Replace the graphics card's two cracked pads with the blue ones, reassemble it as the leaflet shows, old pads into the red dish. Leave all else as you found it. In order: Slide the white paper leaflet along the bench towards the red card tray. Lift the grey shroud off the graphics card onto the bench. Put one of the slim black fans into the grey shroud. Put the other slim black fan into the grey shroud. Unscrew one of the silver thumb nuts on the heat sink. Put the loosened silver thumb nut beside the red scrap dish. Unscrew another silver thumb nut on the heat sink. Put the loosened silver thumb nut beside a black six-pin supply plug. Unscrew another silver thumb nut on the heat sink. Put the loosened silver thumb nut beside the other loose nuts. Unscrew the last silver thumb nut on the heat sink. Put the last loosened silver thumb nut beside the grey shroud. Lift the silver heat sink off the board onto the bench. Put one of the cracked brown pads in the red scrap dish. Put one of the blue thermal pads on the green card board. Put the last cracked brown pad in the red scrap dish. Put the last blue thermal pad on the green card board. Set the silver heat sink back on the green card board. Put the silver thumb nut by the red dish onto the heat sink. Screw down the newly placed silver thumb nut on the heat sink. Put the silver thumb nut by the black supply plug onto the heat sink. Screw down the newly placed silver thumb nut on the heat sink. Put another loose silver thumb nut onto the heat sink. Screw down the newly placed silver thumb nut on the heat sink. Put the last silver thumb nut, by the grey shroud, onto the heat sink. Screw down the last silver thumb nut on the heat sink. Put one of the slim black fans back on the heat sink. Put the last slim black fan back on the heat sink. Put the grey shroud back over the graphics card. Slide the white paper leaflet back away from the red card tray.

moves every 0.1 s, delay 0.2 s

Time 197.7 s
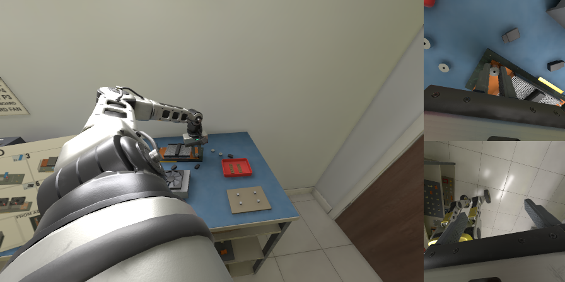C535 R598558186500600500554500416110e577534124 L480623389500600500403500478017e435537341 E557536

L500500500500533500500
L500500500500512500500
hold
hold
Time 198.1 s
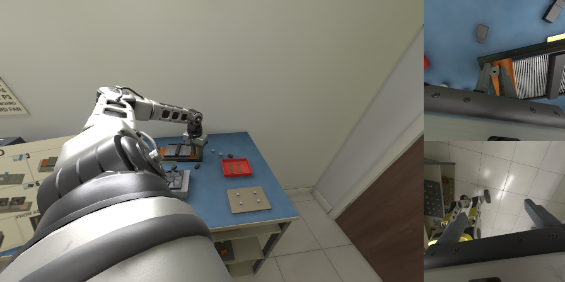C535 R598558186500600500554500416110e577534124 L480623389500600500412500547017e435537341 E557536

L500500500500475500514
L500500500500451500511
L500500500500443500500
L500500500500442500500
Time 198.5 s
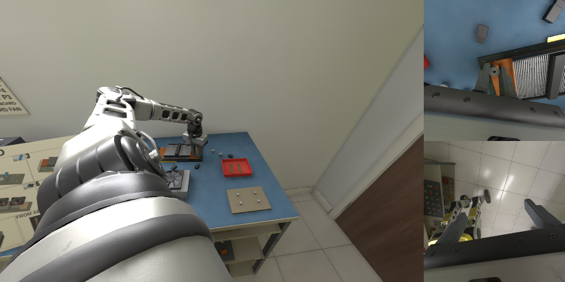C535 R598558186500600500554500416110e577534124 L480623389500600500406500535031e435537341 E557536

L500500500500443500500
L500500499500443499500
L500500499500442499500
L500500500500443500500
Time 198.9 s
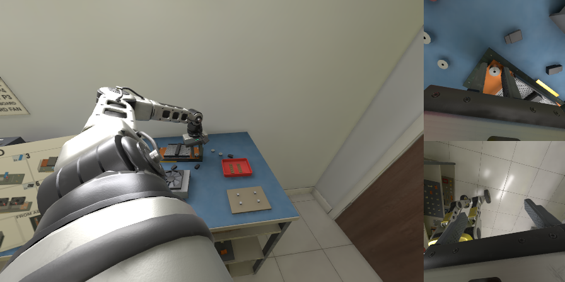C535 R598558186500600500554500416110e577534124 L480623389500600500419500441028e435537341 E557536

L500500501500443500500
L500500500500443500500
L500500500500443500500
L500500500500442500500
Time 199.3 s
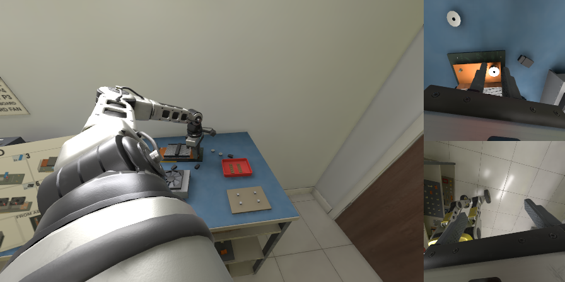C535 R598558186500600500554500416110e577534124 L480623388500600500483500401028e435537341 E557536

L500500500500442500500
L501500500500443500500
L500500500500443500500
L500500500500443500500
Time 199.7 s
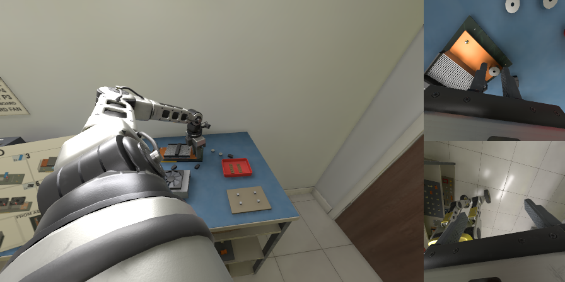C535 R598558186500600500554500416110e577534124 L480623388500600500565500424028e435537341 E557536

L500500500500443500500
L500500500500443500500
L500500500500442500500
L500500500500442500500
